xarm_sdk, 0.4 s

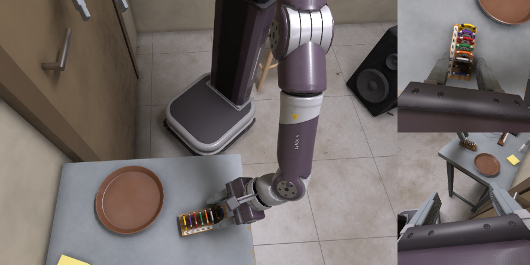R 387 -28 283, 19 79 -58, 96 -2 29, 94. L 496 485 52, 55 -33 -77, -52 -86 0, 52. Camera 618 548 751, -31 -33 -89, -72 69 0
right.set_servo_cartesian([386.6, -28.3, 283.4, 153.7, -49.5, 109.4])
right.set_gripper_position(850)
left.set_servo_cartesian([496.1, 484.9, 51.6, -179.9, -39.5, -31.3])
left.set_gripper_position(466)

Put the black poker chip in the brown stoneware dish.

right.set_servo_cartesian([386.2, -28.4, 283.4, 153.6, -49.6, 109.5])
left.set_servo_cartesian([496.2, 485.8, 38.2, -179.4, -39.6, -31.3])
